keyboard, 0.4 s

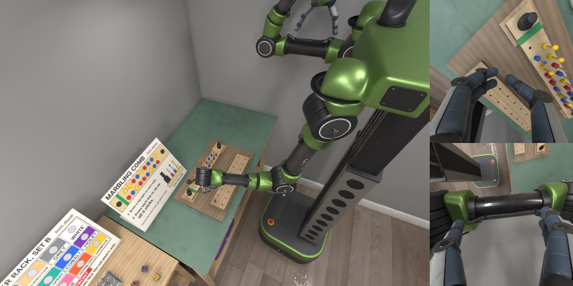R 389 372 915, 0 100 0, -83 0 55, 126, tips 0 -75 146, 12 74 147, -12 74 147. L -144 983 532, -1 100 0, -31 -1 95, 12, tips 0 15 146, 12 -14 147, -12 -14 146. Base. Camera 1898, -7 76 65, 100 9 0

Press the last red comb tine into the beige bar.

L> d26 f17 s24 q1
